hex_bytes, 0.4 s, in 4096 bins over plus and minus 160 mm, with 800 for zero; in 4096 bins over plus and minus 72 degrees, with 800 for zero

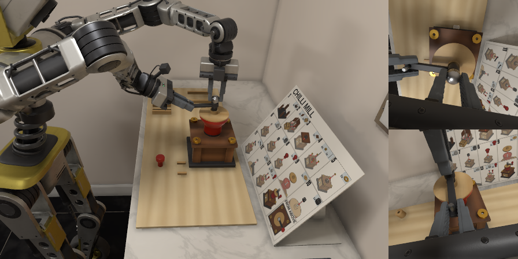R 13 498 820, 88 47 6, 7 0 -100, 15. L 95 464 825, 0 100 1, 100 0 -6, 24. Camera 706, 3 58 81, 100 -6 0

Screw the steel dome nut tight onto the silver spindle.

800800800800800800DD27FF8018338007F38C0E47
